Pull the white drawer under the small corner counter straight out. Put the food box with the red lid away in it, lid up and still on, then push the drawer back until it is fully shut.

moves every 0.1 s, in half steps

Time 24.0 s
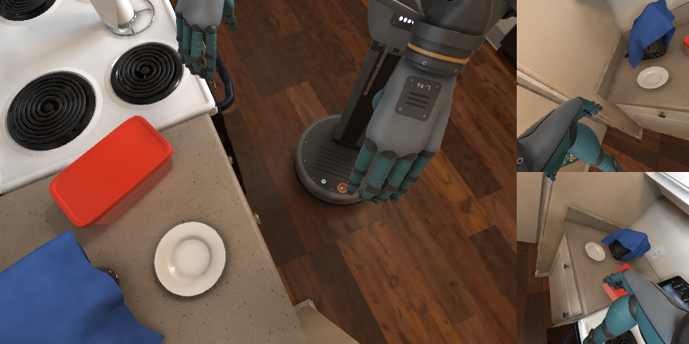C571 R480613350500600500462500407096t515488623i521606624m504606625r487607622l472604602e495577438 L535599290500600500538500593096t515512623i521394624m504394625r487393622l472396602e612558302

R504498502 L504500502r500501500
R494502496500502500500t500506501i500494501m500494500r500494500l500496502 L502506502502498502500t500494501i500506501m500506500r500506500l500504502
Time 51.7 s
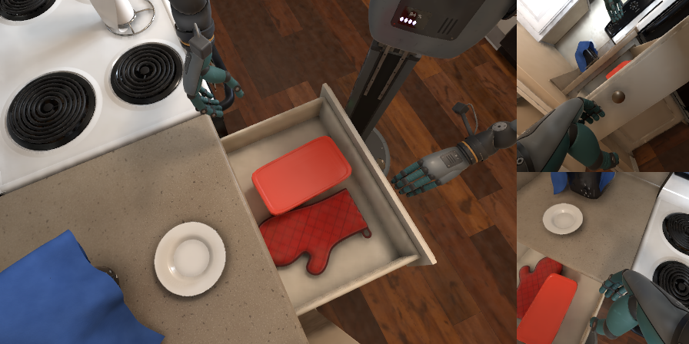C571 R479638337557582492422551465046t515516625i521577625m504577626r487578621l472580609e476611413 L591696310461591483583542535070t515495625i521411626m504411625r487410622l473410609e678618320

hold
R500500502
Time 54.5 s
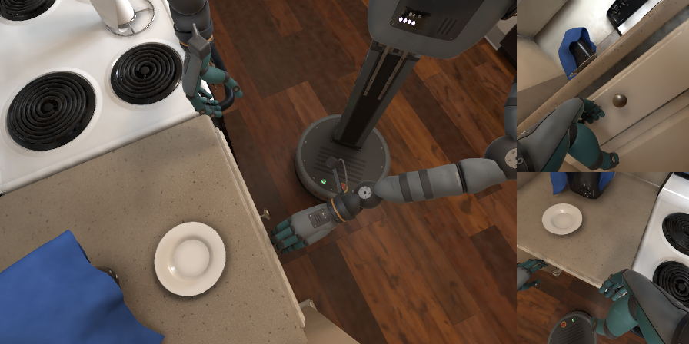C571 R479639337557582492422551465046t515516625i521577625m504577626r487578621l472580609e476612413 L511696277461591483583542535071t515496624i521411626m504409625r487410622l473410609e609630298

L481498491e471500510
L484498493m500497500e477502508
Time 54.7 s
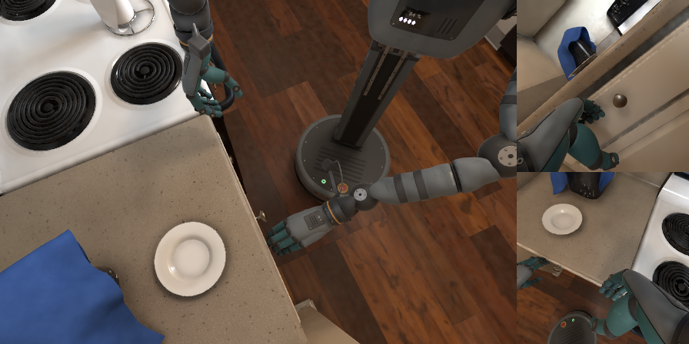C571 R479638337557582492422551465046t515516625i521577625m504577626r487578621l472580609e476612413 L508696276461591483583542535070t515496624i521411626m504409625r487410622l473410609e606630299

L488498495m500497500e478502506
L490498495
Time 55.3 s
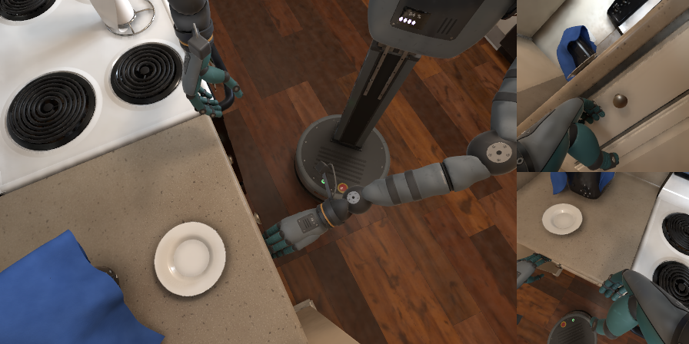C571 R479639337557582492422551465046t515516625i521577625m504577626r487578621l472580609e476612413 L505696274461590483583543535070t515496624i521411626m504411625r487410622l473410609e602631301

L494500498
L494500498
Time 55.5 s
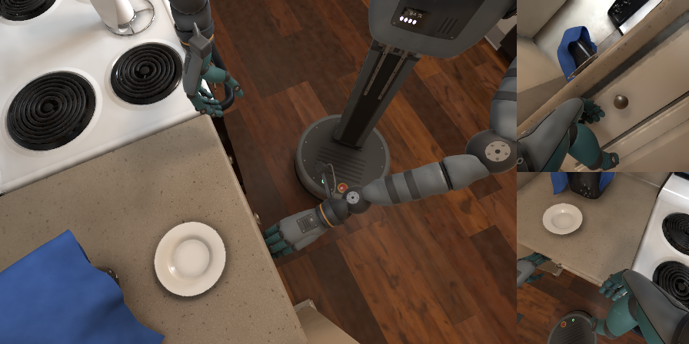C571 R479638337557582492422551465046t515516625i521577625m504577626r487578621l472580609e476612413 L505696274460590483583543535068t515496624i521411626m504413625r487410622l473410609e601631301

L496502498
Lm500492500
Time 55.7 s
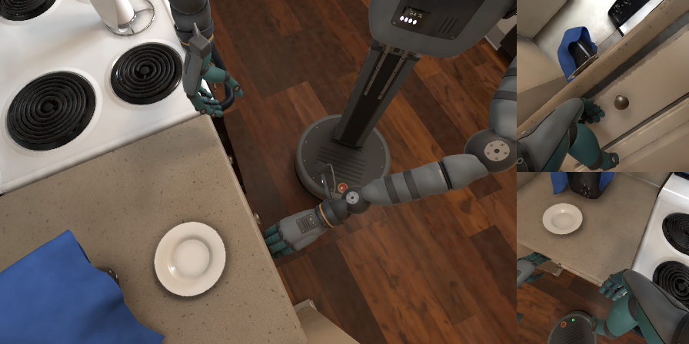C571 R479639337557582492422551465046t515516625i521577625m504577626r487578621l472580609e476611413 L504695274460590483583544535067t515496624i521411626m504416625r487410622l473410609e601631302

L498504500
Lm499490500
L502504500m499489500
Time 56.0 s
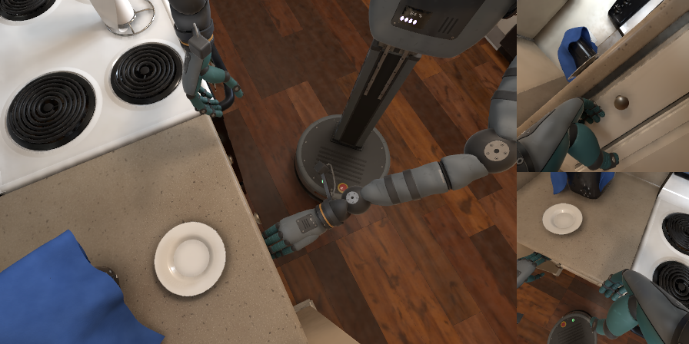C571 R479639337557582492422551465046t515516625i521577625m504577626r487578621l472580609e476611413 L504695274460590482583544535067t515496624i521411626m504415625r487410622l473410609e601631302

L516500507m499488500
L533494514m499488500
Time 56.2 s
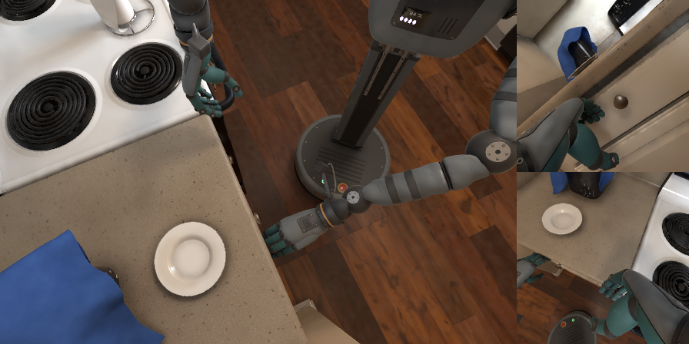C571 R479639337557582492422551465046t515516625i521577625m504577626r487578621l472580609e476611413 L505696274460590483583544535069t515496624i521411626m504413625r487410622l473410609e602631301

L556486524m500492499
L574482529m500503500
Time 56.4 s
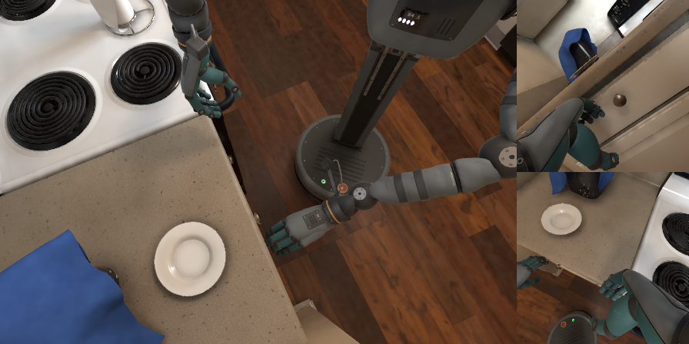C571 R478639337557582492422551465046t515516625i521577625m504577626r487578621l472580609e476612413 L510694277461590483583543535073t515496624i521411626m503403625r487410622l473410609e609629298

L572482529500502500500m501507500
L558486526e551484485
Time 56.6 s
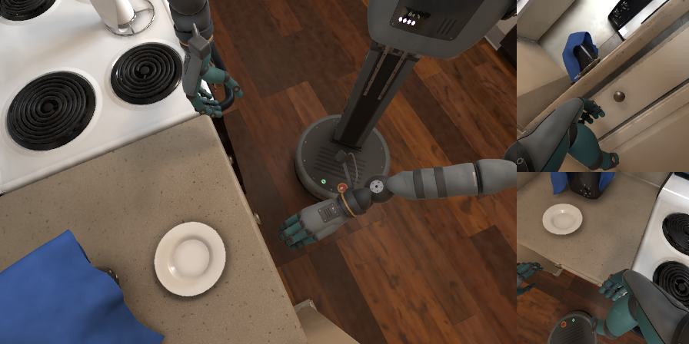C571 R479639337557582492422551465046t515516625i521577625m504577626r487578621l472580609e476612413 L517692279461590483583543535072t515496624i521411626m504405625r487410622l473410609e617628295

L541490519m500504500
L527494512
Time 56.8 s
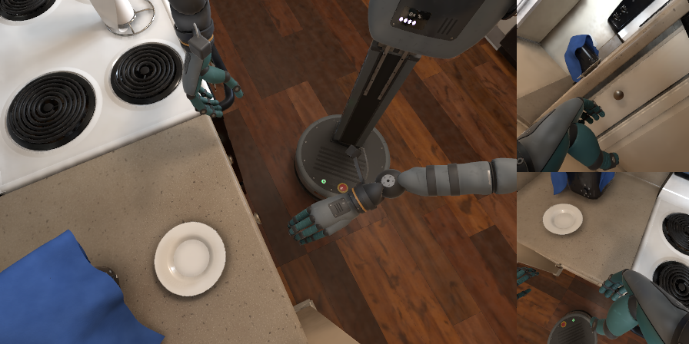C571 R479638337557582492422551465046t515516625i521577625m504577626r487578621l472580609e476612413 L523691282460590483583543535070t515496624i521411626m504410625r487410622l473410609e621626294

L516496507
hold
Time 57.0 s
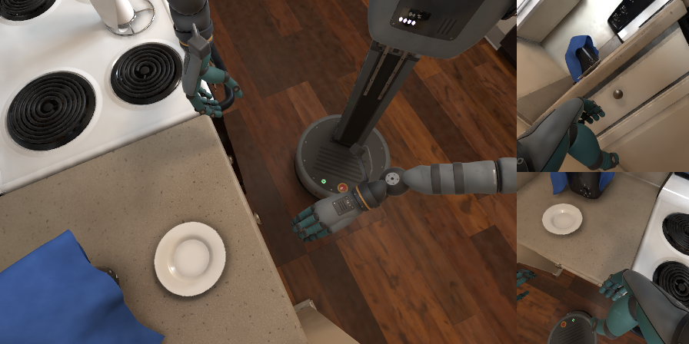C571 R479639337557582492422551465046t515516625i521577625m504577626r487578621l472580609e476612413 L524690283461590483583543535070t515496624i521411626m504411625r487410622l473410609e623626294

hold
hold
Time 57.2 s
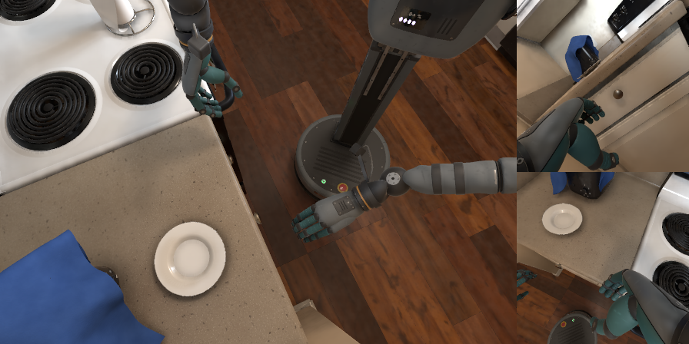C571 R479639337557582492422551465046t515516625i521577625m504577626r487578621l472580609e476612413 L525690283461590483583543535070t515496624i521411626m504411625r487410622l473410609e623626294

hold
hold
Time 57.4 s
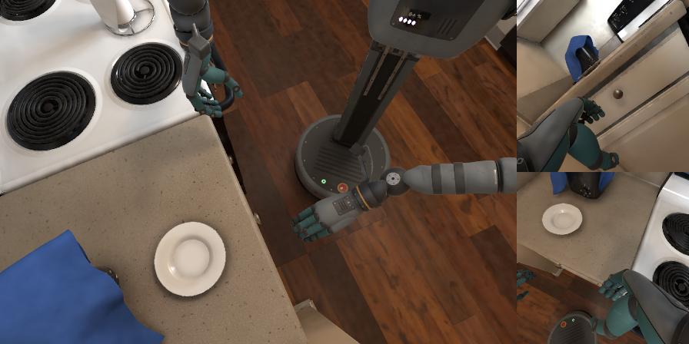C571 R479639337557582492422551465046t515516625i521577625m504577626r487578621l472580609e476612413 L525690283461590483584543535070t515496624i521411626m504411625r487410622l473410609e623626294

hold
hold
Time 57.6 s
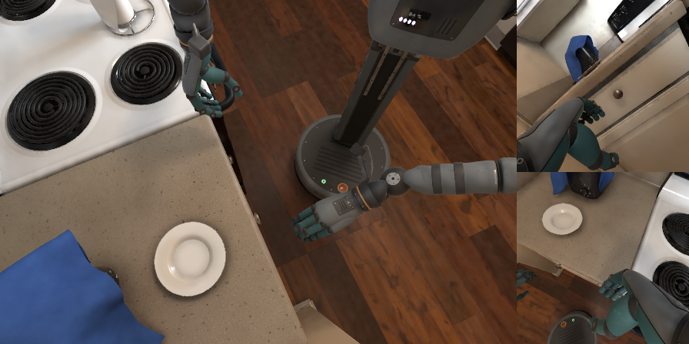C571 R479639337557582492422551465046t515516625i521577625m504577626r487578621l472580609e476612413 L525690283461590483584543535070t515496624i521411626m504411625r487410622l473410609e623626294

hold
hold
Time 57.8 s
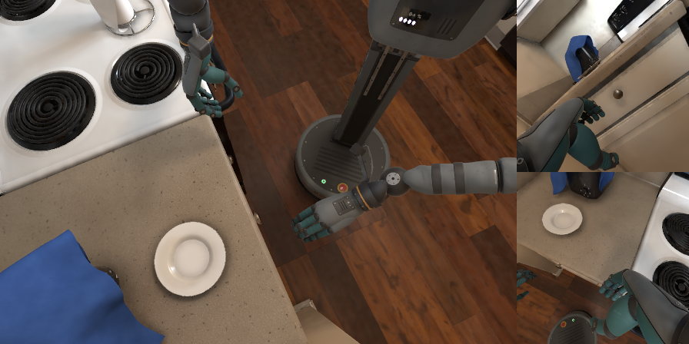C571 R479639337557582492422551465046t515516625i521577625m504577626r487578621l472580609e476612413 L525690283461590483584543535070t515496624i521411626m504411625r487410622l473410609e623626294

done
